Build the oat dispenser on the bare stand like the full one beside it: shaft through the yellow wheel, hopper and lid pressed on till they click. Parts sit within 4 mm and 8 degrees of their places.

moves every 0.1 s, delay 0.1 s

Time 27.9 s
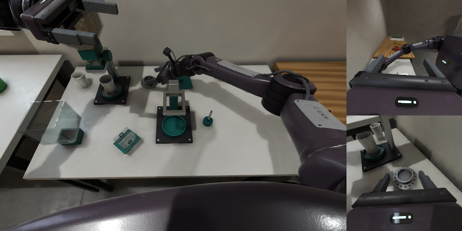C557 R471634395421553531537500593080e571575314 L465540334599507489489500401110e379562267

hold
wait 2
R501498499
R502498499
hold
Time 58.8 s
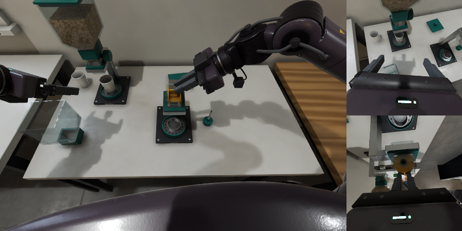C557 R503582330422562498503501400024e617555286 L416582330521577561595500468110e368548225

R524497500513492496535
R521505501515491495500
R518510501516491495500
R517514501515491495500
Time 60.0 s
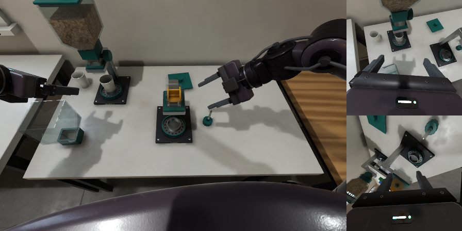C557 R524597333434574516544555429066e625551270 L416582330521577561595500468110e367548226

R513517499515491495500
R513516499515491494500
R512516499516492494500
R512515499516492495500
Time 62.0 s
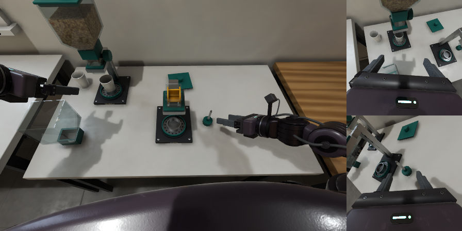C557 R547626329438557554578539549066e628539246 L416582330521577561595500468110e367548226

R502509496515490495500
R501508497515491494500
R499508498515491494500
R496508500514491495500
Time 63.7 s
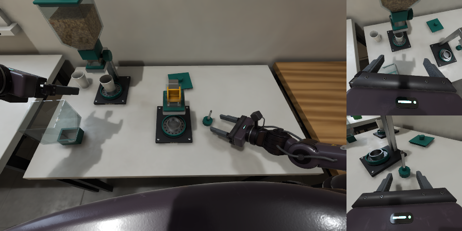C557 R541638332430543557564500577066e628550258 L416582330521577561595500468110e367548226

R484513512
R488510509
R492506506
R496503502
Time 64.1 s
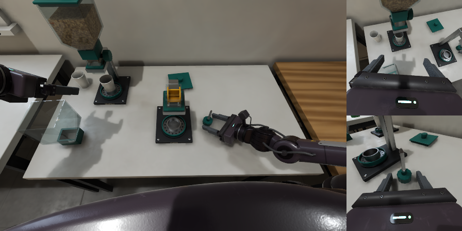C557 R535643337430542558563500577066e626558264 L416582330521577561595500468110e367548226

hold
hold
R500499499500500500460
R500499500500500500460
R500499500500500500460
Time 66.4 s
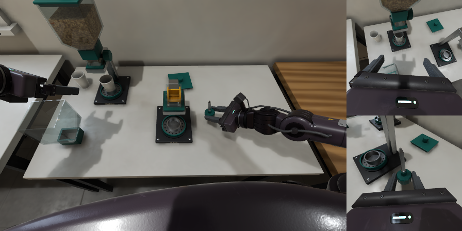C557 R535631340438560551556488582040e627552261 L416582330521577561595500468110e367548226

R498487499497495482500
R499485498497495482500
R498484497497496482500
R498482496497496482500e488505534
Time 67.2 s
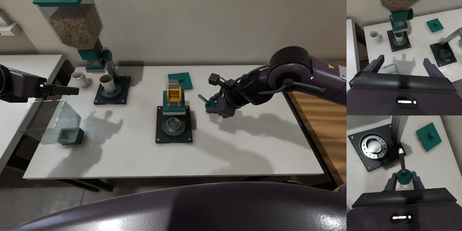C557 R533617339473588539533470590040e619554282 L416582330520577561595500468110e367548226

R499483494497498487500e475473534
R498485493497498488500e476457526 Le500502502
R499483493497498487500e473443521
R501481493497498485500e468439516
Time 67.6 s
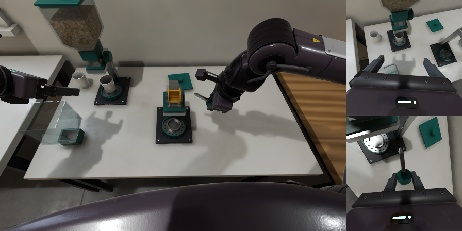C557 R532610337491593535523468592040e609543297 L416583330521577561595500468110e367548225

R500477493497498484500e461440512
R499476492496498483500e455442507
R499477492496498483500e450445501
R498478492496498483500e448451497
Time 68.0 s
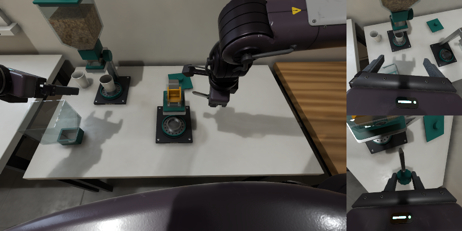C557 R532600334513594530512468594040e593516302 L416582330521577561595500468110e368548225

R496483492496497483500e447462496
R493489493497497485500e449474497
R493495495498498489500e459484498
R494499498498499494500e471491499
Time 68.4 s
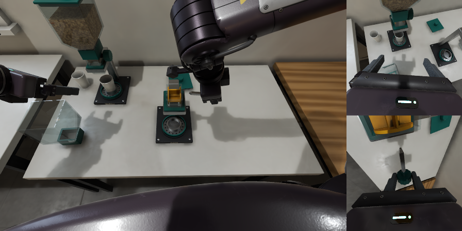C557 R531593331536590526501472596040e571499300 L416582330521577561595500468110e368548226

R497502499499500497500e481495499
R499501499e488495497
R500500499500499500500e494496497
hold
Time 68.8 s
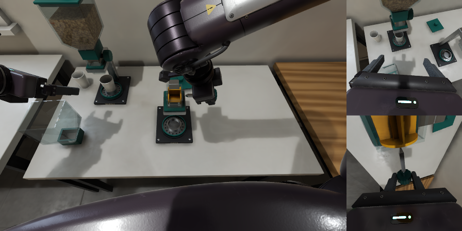C557 R528593331541588525498473596040e562495298 L417582330521577561595500468110e368548226

R501500498500500500500
R501499499
hold
R498499499
R494499498e490498498
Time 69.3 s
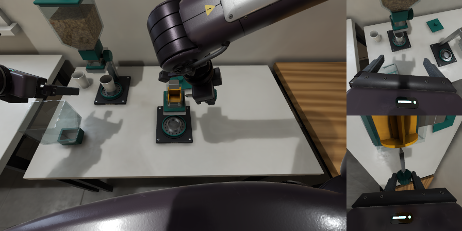C557 R528593330542587525498474596040e561495298 L416582330521577561595500468110e368548226

R490499497e483494494
R486499498500500500500e478492492
R483499499e476493492
R482499499e476493491
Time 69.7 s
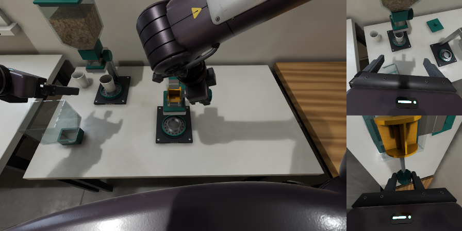C557 R524593330542587525498474596040e555492296 L416582330521577561595500468110e368548226

R483499499e476494490
R484500499e478497492
R485500498e483500497
R488499498e487502500
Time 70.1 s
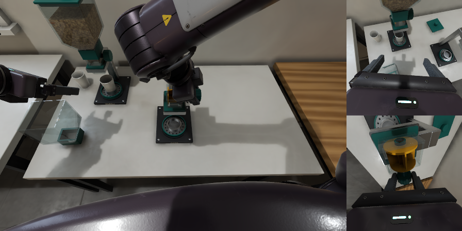C557 R516593330542587525498474596040e545490291 L417582330521577561595500468110e368548226

R493499499
hold
hold
hold
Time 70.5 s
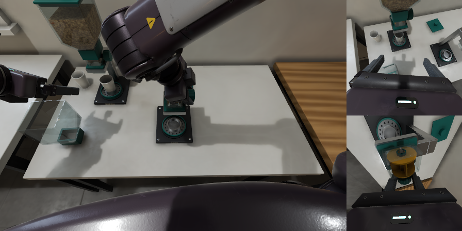C557 R512593330542587525498474597040e542490291 L417582330521577561595500468110e368548226

R500500498500500500516
hold
R501500499
hold
hold
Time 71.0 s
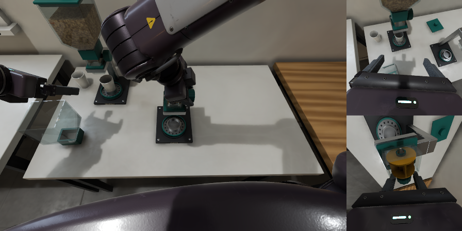C557 R512593330541588525498474597056e542490291 L416582330521577561595500468110e368548226

R501499499
hold
hold
hold
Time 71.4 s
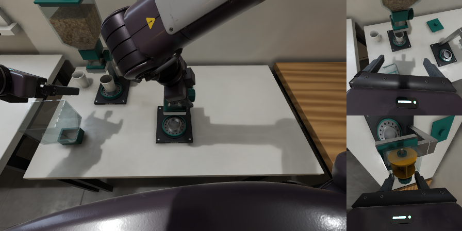C557 R512593330542587525498474597056e542490291 L417582330521577561595500468110e368548226

hold
hold
hold
R502500499
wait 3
R500492497 L497499497500499500460
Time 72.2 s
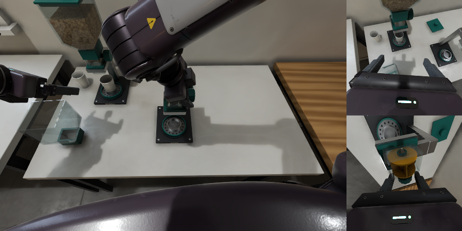C557 R512593330542587525498474597056e542490291 L417582330521577561595500468110e368548226

R498484495 L491500493500498500460
R497476495500501503500 L482503487499496500460
R498472498500503506500 L474507483498493500500
R505472511500505511500 L467511480498489501460
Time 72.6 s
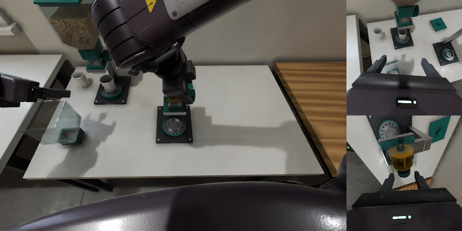C557 R511585329539589524500474597056e544488288 L410583326518578561596500472090e369544219

R511475526500507515500 L462514478497485501460
R515480536500508517500 L460514475497484501462
R515486541500508517500 L461513474498485501500
R514492543501508517500 L466512476499487500500e515488475
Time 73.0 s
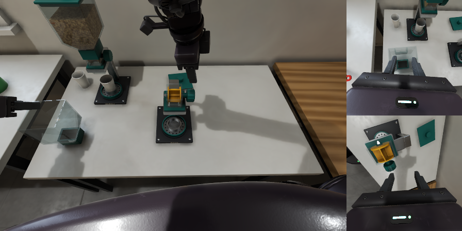C557 R515575344518596520518477596056e564488289 L391590315502580560600500497032e377530200

R511496543501508517500e531520516 L473512480499490500500
R509502543501509517500e528524519 L484511490499493500500
R508508543501509517500e526528521 L494509499
R505514542502508517500e524532522
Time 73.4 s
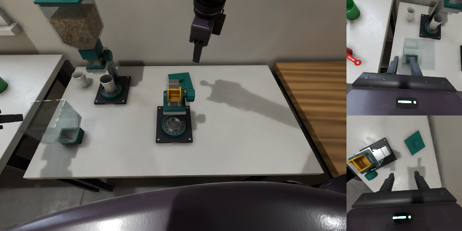C557 R519576363495598520536483592056e577498297 L383595310496581559600499508032e379529196

R502518540502508517500 L501501500500499501500
R498522535502509517500
R494526532502509517500 L501499498500500500500
R492529531503508517500
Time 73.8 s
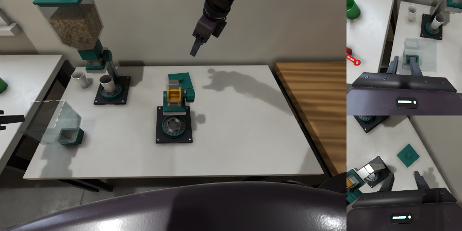C557 R518586380473593524551493586056e584511304 L383596310495581558600500508032e379528196

R492528529503508515500
R495520524502506511500
R498510516501503507500
R499503507
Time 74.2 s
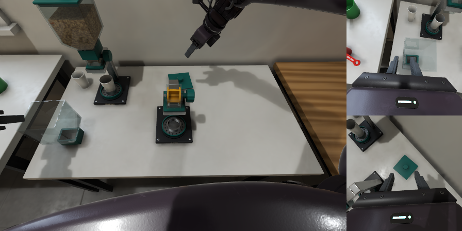C557 R516595390461588529559500581056e586520307 L383596310495581558600500508032e379528195

hold
hold
R500499499
hold
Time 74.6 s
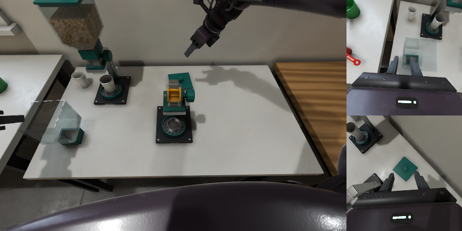C557 R516596391460587529559500580056e586522308 L383596310495581558600500508032e379528195

hold
L500503502
L500508505
L500513509
L500516513
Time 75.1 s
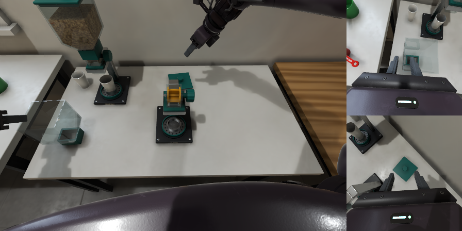C557 R516596391460587529559500581056e586522308 L382599312495581558600500508032e378529197

L500518514
L500517513
L500513509
L500508505
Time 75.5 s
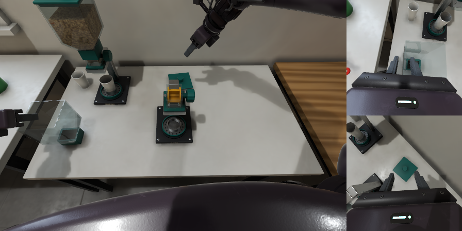C557 R516596391460587529559500581056e586522308 L382606318496581558600500508032e374533204

L500504502
hold
hold
L501498499501500500468
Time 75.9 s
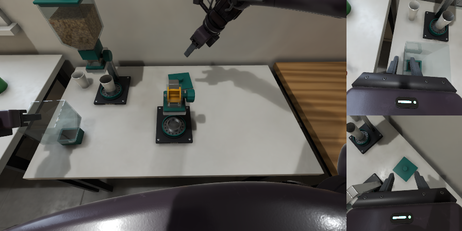C557 R516596391460587529559500581056e586522308 L382608320495581558600500508032e373534207

hold
L501499499
hold
hold
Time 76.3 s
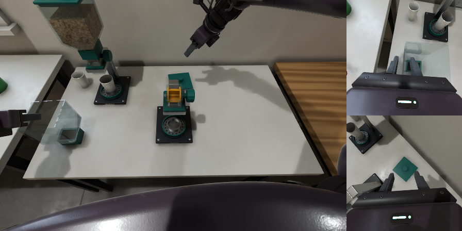C557 R516596391460587529559500581056e586522308 L382608320495581559600500508028e373534206

hold
hold
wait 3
L501494499
L502486499500501500500
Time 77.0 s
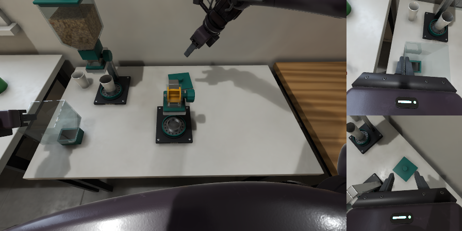C557 R516596391460587529559500581056e586522308 L382608320495581559600500508002e373534206

L507475500500504498500
L513467501500508495500
L525463505501512492500
L536463508502515491500
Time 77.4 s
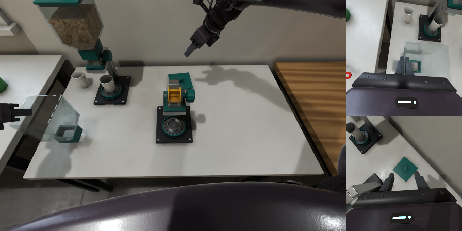C557 R516596391460587529559500581056e587522308 L384599320502581559600496502002e373534205

L542465509503516491500
L545466510503516490500
L548467510503516491500
L549467509504516491500
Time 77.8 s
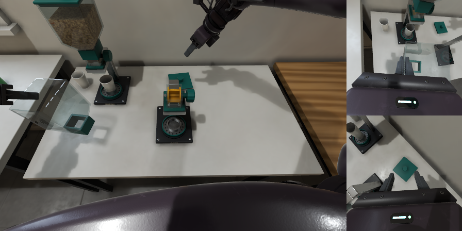C557 R516596391460587529559500581056e586522308 L402584324527577558596483478002e371538210

L550468508505516492500
L550468508505517493500
L550469508505517494500
L549470508505516495500e501522552
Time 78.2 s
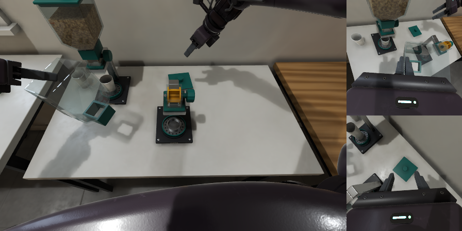C557 R516596391460587529559500581056e586522308 L423570328550569552585475453002e368547224

L549470508506516496500e505514552
L550470507506517498500e509503549
L550471506506517499500e510492548
L549471507506516501500e514483545
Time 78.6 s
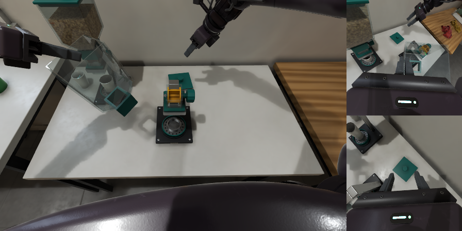C557 R516596391460587529559500581056e587521308 L445557332565562543568476431002e370553246

L549473507506516502500e518478544
L549475507506516503500e522471541
L549477507505517505500e525465539
L548480506505516507500e530462536
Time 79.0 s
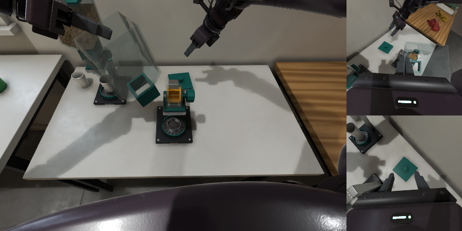C557 R516596391460587529559500581056e586521308 L469545336573562529547486413002e380538269

L547483506505516508500e535459532
L545487507504516508500e539459528
L542492507503515509500e543459523
L538499506502514510500e546463519
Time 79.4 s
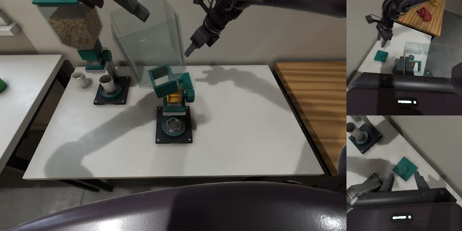C557 R516596391460587529559500581056e586521308 L487539339570569516527495404002e391525279

L531506504501513509500e542471514
L522511503501511507500e534478509
L511512501500508505500e522488505
L502510499500505503500
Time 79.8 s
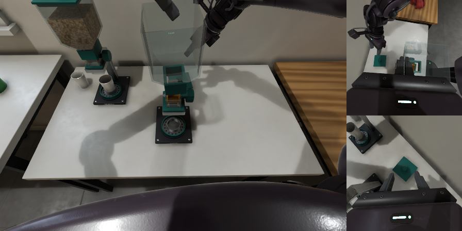C557 R516596391460587529559500581056e586521307 L501541342562579504507500400002e408511285

L499506498
L499502498
L499500498499500500500
hold
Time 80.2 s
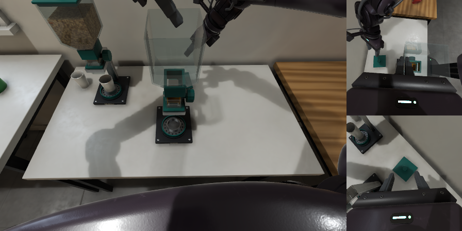C557 R516595391460587529559500581056e586521307 L502545343560580502503500400002e411510285

L500499498
hold
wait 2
L498499498
L497499497
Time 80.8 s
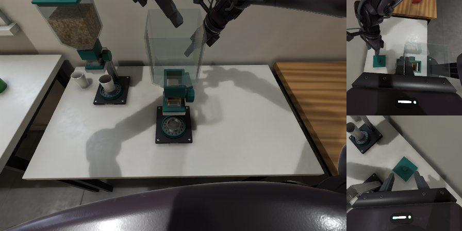C557 R516595391460587529559500581056e586521307 L502545343559580501503500400002e411510286

hold
hold
hold
L500505498
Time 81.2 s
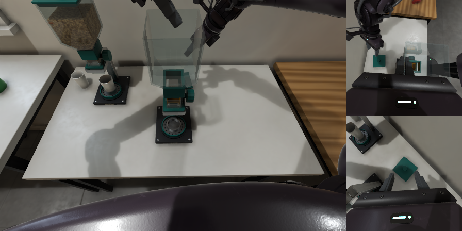C557 R516595391460587529559500581056e586521307 L501545342559580501503500400002e411510285

L500511498499501501500
L499512499
L499510499
L499506498
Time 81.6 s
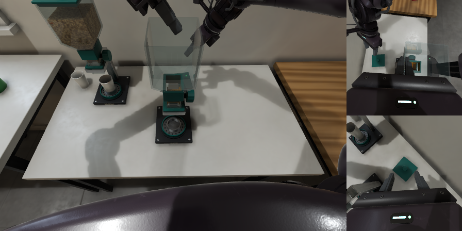C557 R516595391460587529559500581056e586521307 L501549342559581500502499400002e410511286

L499503497
L499500498
hold
hold
hold
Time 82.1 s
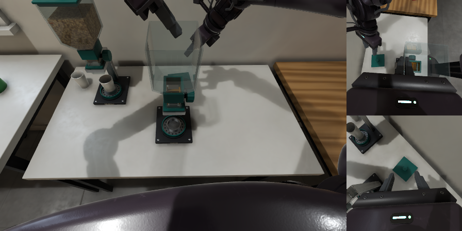C557 R516595391460587529559500581056e586521307 L502551342559581500502499400002e410513287

L499500498500500500517
hold
hold
hold
hold
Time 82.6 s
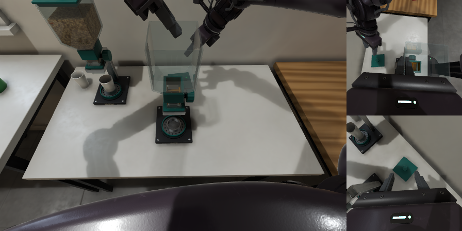C557 R516595391460587529559500581056e586521308 L501551342559581500502499400008e409513287

hold
L500498499
L500492498
L499484498501500500540
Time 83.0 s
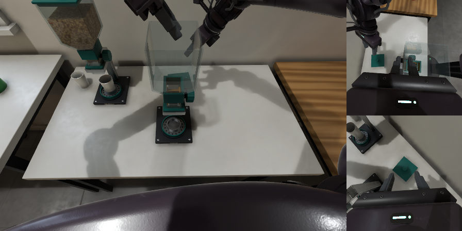C557 R516595391460587529559500581056e586521307 L502551342559581500502499400019e410513287

L499476498501500500540
L500472496500500500540
L499479487500500500540
L498489480500500500540
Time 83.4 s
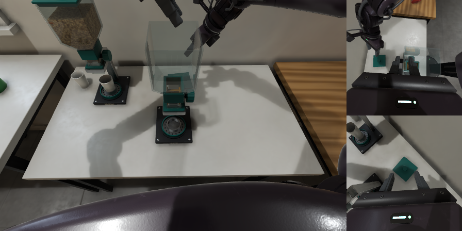C557 R516595391460587529559500581056e586521307 L502540341559581501502500400038e412507284

L497496485500500500540
L498499494500500500538
hold
L500500497
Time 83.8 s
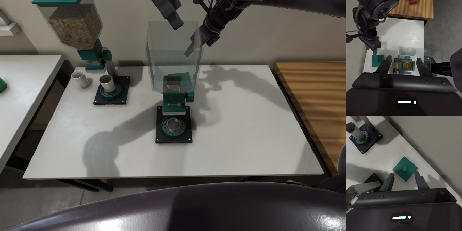C557 R516595391460587529559500581056e586521308 L501538337559581501502500400075e410507283

L499500485
L497501474
L497506478
L498511489
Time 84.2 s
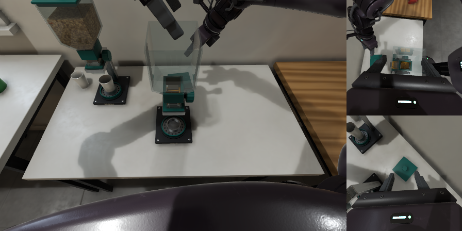C557 R516595391460587529559500581056e586521307 L501539331559581501502500400097e406509281

L500512497
L500511499
L500513499
L500516500
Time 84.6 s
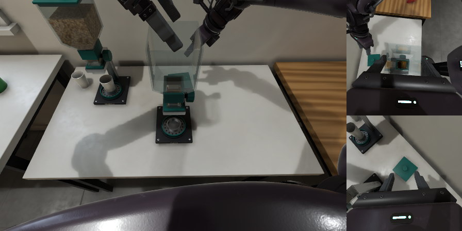C557 R516595391460587529559500581056e586521308 L500542329559580501502500400097e403511282

L500519500
L500520501
L500520502
L500519501
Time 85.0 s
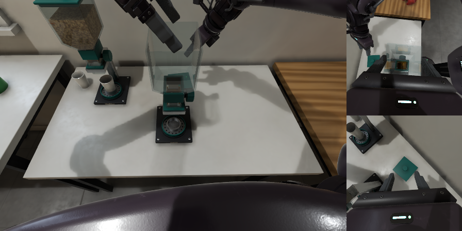C557 R516595392460587529559500581056e586522309 L500543330561579501502500400097e402513283

L500511499
L500502499
L500494499
L500488499
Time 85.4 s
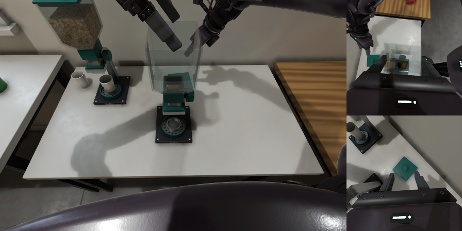C557 R516596391460587529559500581056e586522308 L500542329560580500502499400097e403512282

L500488498
hold
hold
hold
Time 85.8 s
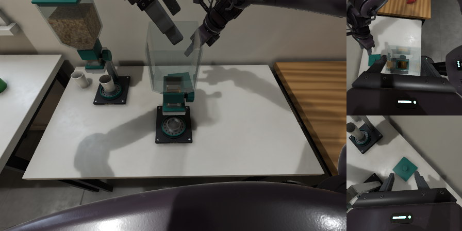C557 R516595391460587529559500581056e586521308 L501539329559581501502500400097e405509281

hold
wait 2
L500500499
hold
hold
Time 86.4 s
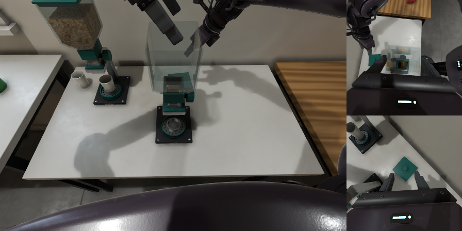C557 R516595391460587529559500581056e586521308 L501539329559581501502500400097e405509281

hold
R498505499500500500496 L499492498e503492496
R497513500 L498484498500499500500e504485492
R496524501 L492480499500496499500e499488490
